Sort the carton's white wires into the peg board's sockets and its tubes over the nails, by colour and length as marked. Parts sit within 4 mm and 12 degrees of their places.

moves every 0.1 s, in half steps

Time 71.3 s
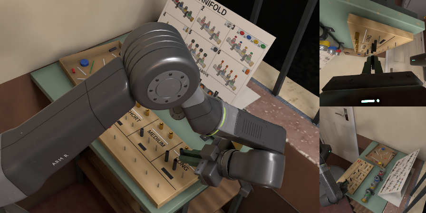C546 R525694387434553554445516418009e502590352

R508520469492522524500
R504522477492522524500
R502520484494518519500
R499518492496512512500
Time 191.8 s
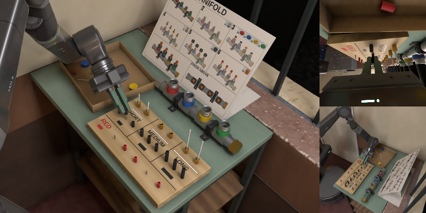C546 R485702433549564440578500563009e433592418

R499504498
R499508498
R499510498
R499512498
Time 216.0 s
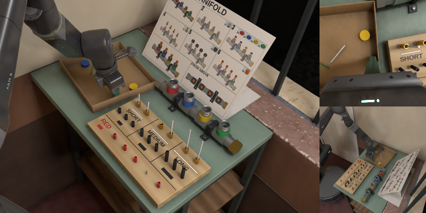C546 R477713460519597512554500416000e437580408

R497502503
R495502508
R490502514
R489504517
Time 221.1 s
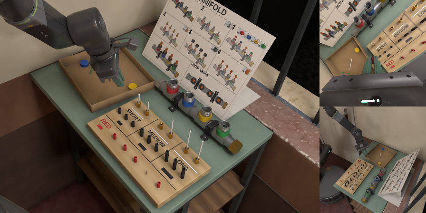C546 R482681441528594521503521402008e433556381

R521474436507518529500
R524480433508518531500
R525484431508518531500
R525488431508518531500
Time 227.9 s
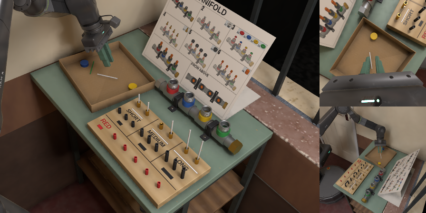C546 R468699483535593491470502404015e426588416

R486556531488490481500
R492546514494496489500
R499526503
hold
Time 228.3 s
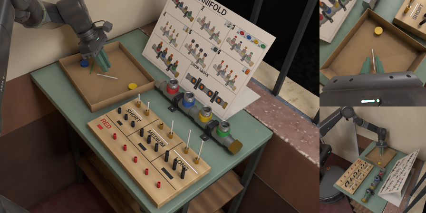C546 R467708487542590488473499404015e422599423

R501498497502498499500
hold
hold
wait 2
R503498497
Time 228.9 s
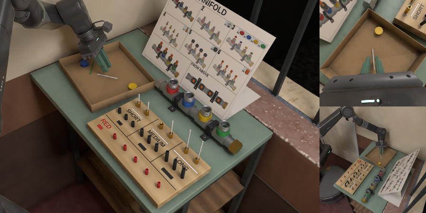C546 R467707487542590489474500403015e422599423

R505498496
hold
hold
hold
R499514496
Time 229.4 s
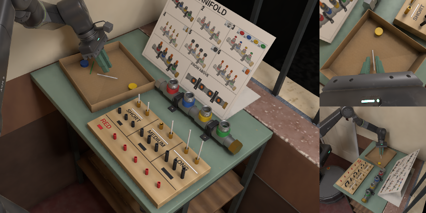C546 R467707487542590489474500403015e423599423

R498528494
R499530496
R501522497
R501514497
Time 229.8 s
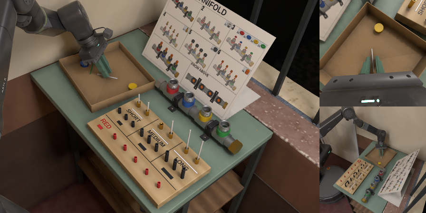C546 R467713486542590488474500403015e423602425

R501508497
hold
hold
R499498498500500500485
hold
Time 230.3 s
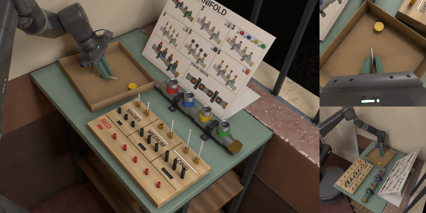C546 R467715486542590488474500403015e423603425

R501498497
hold
hold
hold
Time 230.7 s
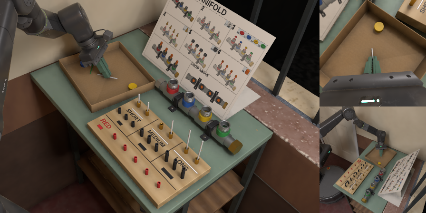C546 R467715486542590488474500403003e423603425

R501494497
R501478497
R502456495501500502500
R506432489500502504500
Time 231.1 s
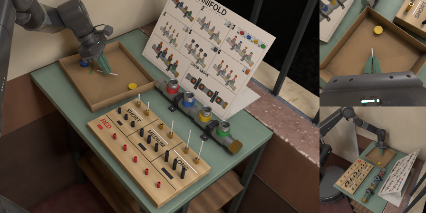C546 R467708486541590489474500403003e423600424

R513418482497506510500
R514428480493510520500
R514446480492512529500
R517456478494516534500
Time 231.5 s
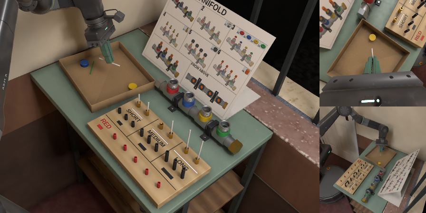C546 R470694482525595482467490406003e428591418

R519456476496516536500
R520458473498516535500
R521460471500518534500
R522464468502518533500
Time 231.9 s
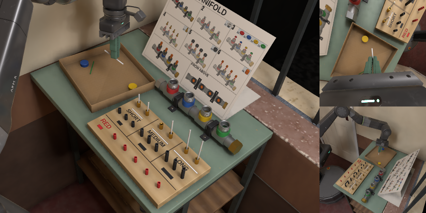C546 R475685476496598480459480411003e438588414

R523466465504518533500
R524468463508518531500
R526470462510520532500
R526474462511520530500
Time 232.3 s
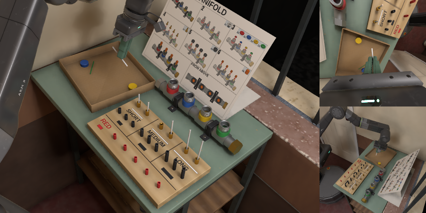C546 R481679468470595489452475416003e449583407

R528478461513520527500
R527480458516522526500
R527482460518524525500
R527484460517524523500
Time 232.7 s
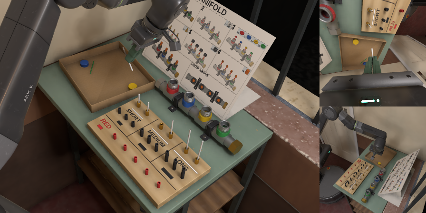C546 R487675460452587507443474422003e458578397

R529488459519524521500
R529490457520526518500
R527492458521528516500
R526494460520528514500
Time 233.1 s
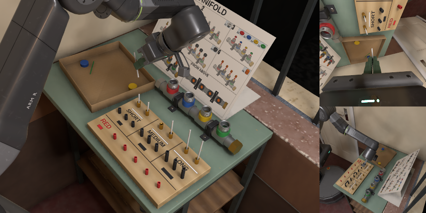C546 R493673451444577531431477431003e465573386

R526496460521528511500
R526500460521530509500
R526502460520530507500
R524506463519530506500
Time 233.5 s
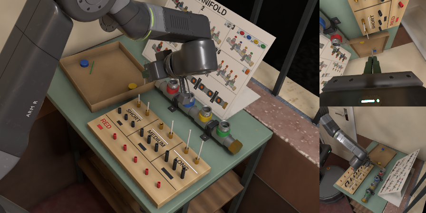C546 R499673442449567555418482445003e470569376

R523508465519532504500
R522510468520532501500
R519512467517532500500
R518514469515534501500
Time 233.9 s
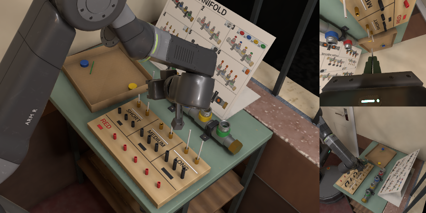C546 R505676435465557574407487466003e474567367

R519516471516536498500
R517518472513536495500
R516520475511534496500
R513522478511534494500
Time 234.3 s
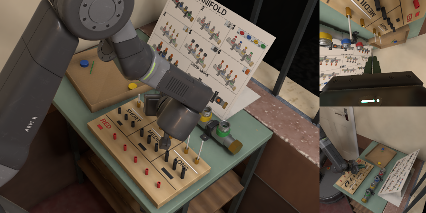C546 R509681429488550586401492491003e477567362

R511526479509536495500
R508526482508538493500
R508528486506536493500
R506530489504536494500
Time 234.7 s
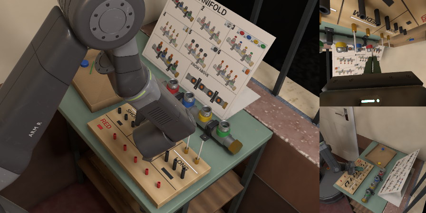C546 R511687426515545588402497519003e481569360

R505532490503534492500
R501536491502526495500
R502536493501516497500
R501522497499508498500
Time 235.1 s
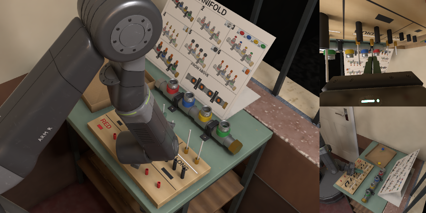C546 R512695424531544584406499535003e487576362

hold
hold
hold
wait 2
R496498500
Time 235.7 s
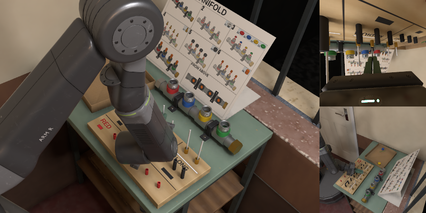C546 R512696424532544584407500536003e488577362

R494498502
R494498502502500499500
R496498500
hold
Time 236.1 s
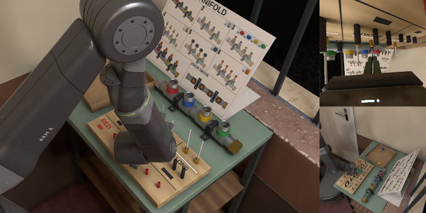C546 R512696425532543584407500536003e488577363

hold
R499502498
R499506498
R499510498
R498512501
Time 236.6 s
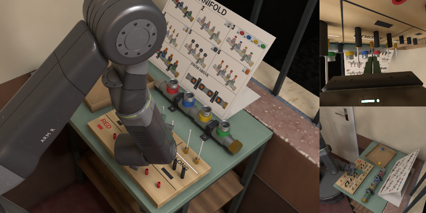C546 R512697425532543584407500536003e489578363

R498514501
R497518499
R497516499
R497510499500500500512
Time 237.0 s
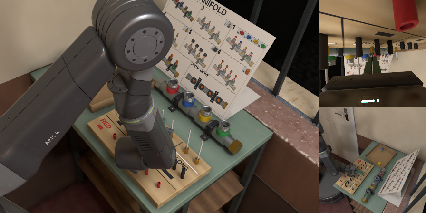C546 R512701425532543584407500536003e492582364

R497506499
hold
hold
hold
